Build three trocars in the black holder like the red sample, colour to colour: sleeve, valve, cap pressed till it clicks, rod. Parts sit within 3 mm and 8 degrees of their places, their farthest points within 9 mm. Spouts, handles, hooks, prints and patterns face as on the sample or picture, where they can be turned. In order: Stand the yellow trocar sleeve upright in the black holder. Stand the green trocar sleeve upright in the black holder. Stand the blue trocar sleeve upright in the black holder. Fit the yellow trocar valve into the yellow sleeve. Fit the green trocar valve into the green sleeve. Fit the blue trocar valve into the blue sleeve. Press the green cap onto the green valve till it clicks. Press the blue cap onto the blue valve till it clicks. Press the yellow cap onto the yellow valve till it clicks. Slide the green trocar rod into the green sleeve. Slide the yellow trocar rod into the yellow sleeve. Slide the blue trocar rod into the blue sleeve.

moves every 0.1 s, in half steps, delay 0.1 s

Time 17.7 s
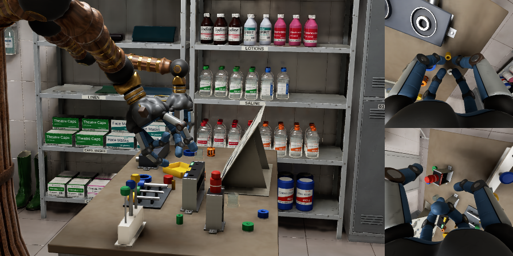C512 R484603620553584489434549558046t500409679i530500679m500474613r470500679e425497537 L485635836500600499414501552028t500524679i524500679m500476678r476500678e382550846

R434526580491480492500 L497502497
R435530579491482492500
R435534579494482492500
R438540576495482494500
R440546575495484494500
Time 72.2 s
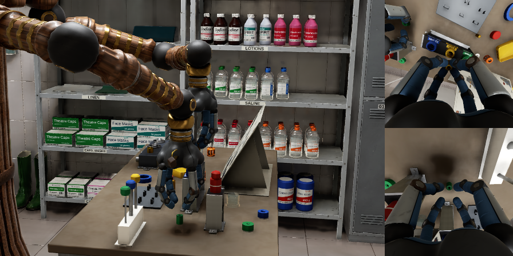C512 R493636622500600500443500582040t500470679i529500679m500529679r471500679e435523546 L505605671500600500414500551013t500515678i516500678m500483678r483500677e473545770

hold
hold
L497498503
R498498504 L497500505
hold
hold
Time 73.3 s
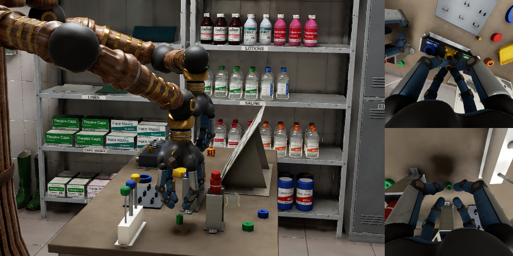C512 R493636622500600500443500582040t500470679i529500679m500529679r471500679e435523546 L502610671500600500414500551013t500515678i516500678m500483678r483500677e472548771

L497524503e499506496
L498518501
L498516501
L498514501
L497512503
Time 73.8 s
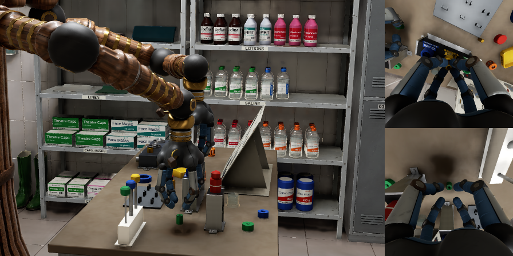C512 R493636622500600500443500582040t500470679i529500679m500529679r471500679e435523546 L502616671500600500414500551013t500515678i516500678m500483678r483500677e470550771

L497508503
L498504501
hold
hold
hold
R498516501t500505500i495500500m500495500r505500500 L498496501t500493496i491500495m501510495r508499496
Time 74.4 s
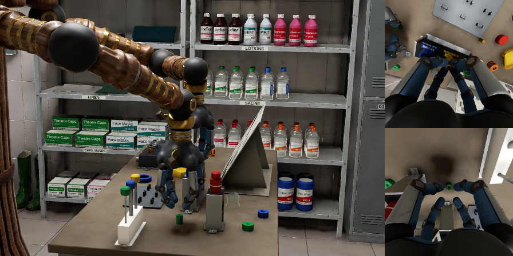C512 R493636622500600500443500582040t500470679i529500679m500529679r471500679e435523546 L502618671500600500414500551013t500515678i516500678m500483678r483500677e470552771

R497534503t500506498i492500497m500492497r508500497 L498494501t500501500i499500500m500501500r501500500
R497540503t500502500i498500500m500498500r502500500 Li501500500m500499500r499500500
R500534500t500502499i496500498m500497498r504500498 Lt500501500i501500500m500499500r499500500
R498522501t500508496i488500494m500489494r512500494 Lt500501499i502500499m500498499r498500499
R498510501t500501500i499500500m500499500r501500500 Lt500502499i502500499m500498499r498500499
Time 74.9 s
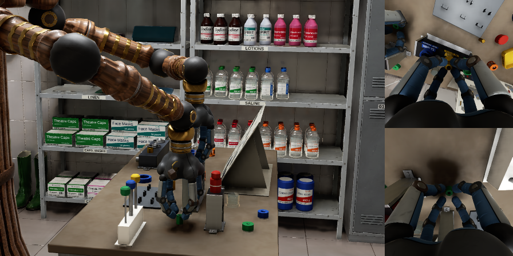C512 R493645623500600500443500582029t500475678i523500677m500524677r477500678e436528548 L503618671500600500414500551017t500518678i518500678m500481678r481500678e470551771

Rt500504498i494500497m500494497r506500497 Lt500503499i503500499m500497499r497500499
Rt500503499i495500498m500495498r505500498 Lt500504500i503500500m500498500r497500500
Rt500506497i492500496m500492496r508500496 Lt500503501i503500501m500498501r498500501
Ri493500497r507500497 Lt500502501i503500501
Rt500498501i500500501m500501501r500500501 L497496503t500502501i502500501m500499501r499500501
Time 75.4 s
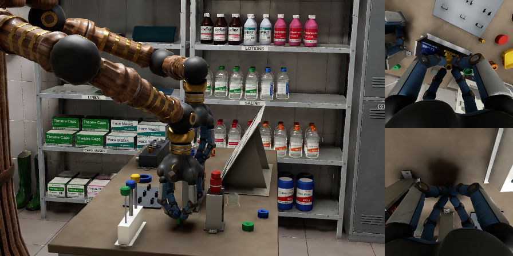C512 R493646623500600500443500582014t500482675i516500674m500516674r484500675e436530548 L502618671500600500414500551025t500522678i522500678m500478678r477500677e470551771

R497500500i501501501m500503502r499500501 L497484503m500499501r499500501
R497502500 L497466503i501500501
Rt500500501m500500501r501500500 L497450515
Ri499500499m500499500 L495444535e503468529
Rt500502500i498500499m500498499r503500499 L494462546e495480538
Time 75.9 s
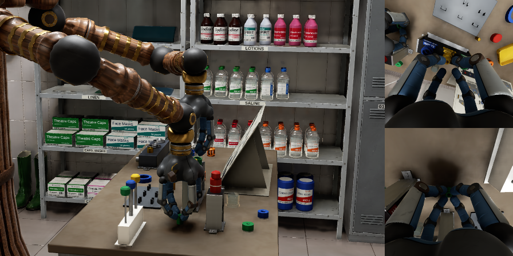C512 R493646623500600500443500582018t500480677i517500675m500518676r483500676e436530548 L502609674500600500414501551028t500524679i524500679m500476679r476500679e471549772

Rt500503499i496500499m500496499r504500498 L496488529
R498502501i495500498m500495498r505500497
Rt500503499r505500498
R499498498 L499498498500500500500
Rt500502499
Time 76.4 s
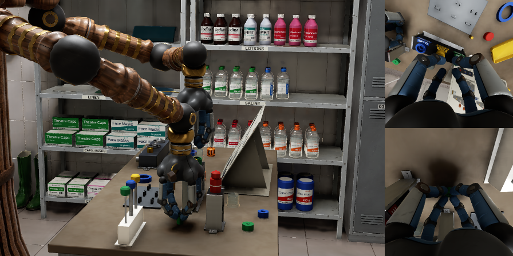C512 R493646623500600500443500582015t500482676i516500675m500516675r483500675e436530548 L502607679500600500414500551028t500524679i524500679m500476679r476500679e470546778

R498500501 L497498503
Rt500500499i498500499m500499499r502500499
hold
hold
R498488501t500501500 L498488501
R498472501 L498474504
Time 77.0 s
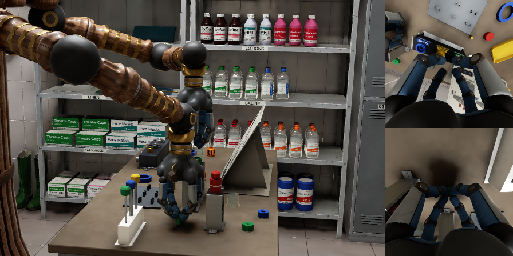C512 R493646623500600500443500582016t500481676i517500675m500517675r483500676e436530548 L501606679500600499414501551028t500524679i524500679m500476679r476500679e470546778

R498448504i499500500m500500501r501500499 L494472531
R499424508e505456496 L491480564
R499410521i498500500m500499500e510448502 L490492589e467500573
R502402534i497500499r502500500e514450511 L490506601e458504581
R508408551e526456525 L488514605e451508582
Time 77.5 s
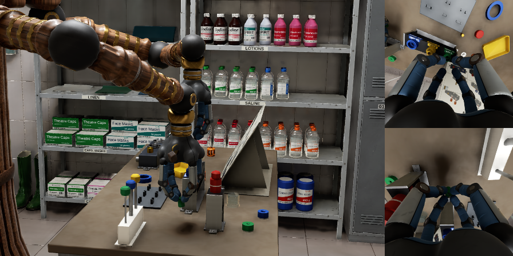C512 R493633624500600500443500582016t500482676i517500676m500517676r483500676e436520546 L501601688501600499414501551028t500524679i524500679m500476679r476500679e465545789

R511418564e534464539 L487518604e445512578
R514430577e542472551 L491518603e443508575
R514444587m500499500e548480562 L491518603e442506568
R515458594e550490570 L488516603e438506566
R516466598e549496576 L488518603e435504563
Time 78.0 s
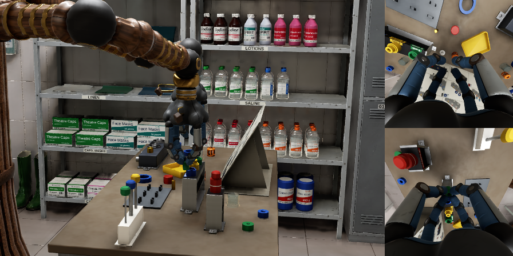C512 R497609643500600500444500583015t500482676i517500676m500516676r483500677e445509557 L498606720501600499414501551028t500524679i524500679m500476679r476500679e449547812

R516474598r503500499e547500583 L487518601e434500559
R517480600e544504585 L487516601e435498553
R515484601t500501500e541506588 L487516601e434498549
R515488601e536508592 L489516600e434496546
R515494591m500499500e531508588 L489516600
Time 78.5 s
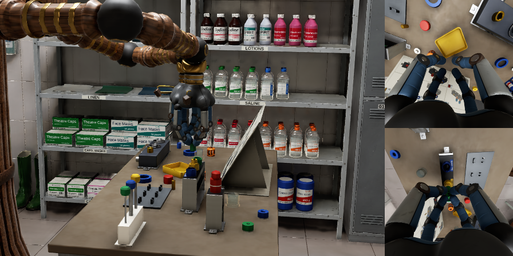C512 R501602669499600500443500582015t500482676i517500676m500516676r483500677e457508580 L495611746500600499414501551028t500524679i524500679m500476679r476500679e428548830

R513504580e524516576 L489516600
R506512552i497500499m500498499e515518553 L489516600
R501522520 L489516600
R498518501t500502499 L487516598
Rm500499500 L489514597
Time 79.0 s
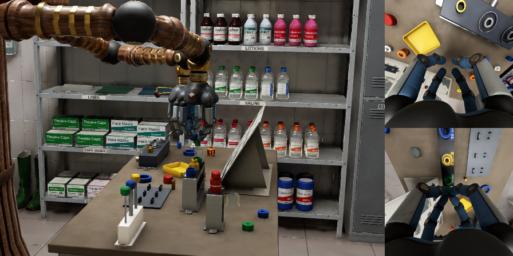C512 R505605690499600499443500582014t500482677i517500676m500515676r484501677e463511597 L492617778500600499414501551028t500524679i524500679m500476679r476500679e408547841

L489516600
Rt500501500 L488516603e456490515
Rr503499498 L487516601e460486514
L489516600503500500500e465492511
R497500497t500502499i496500498m500498499r504499498 L489516600e469496507
